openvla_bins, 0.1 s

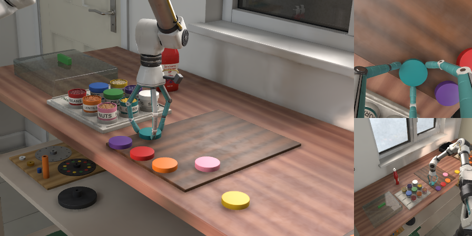R -77 37 1647, -2 93 37, -73 24 -64, 64, tips 0 -37 200, 33 19 199, -34 20 200. Base. Camera 1603, 2 -93 -37

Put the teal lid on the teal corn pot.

128 119 126 128 128 128 69 128 131 126 124 125 127 132 125 127 128 128 128
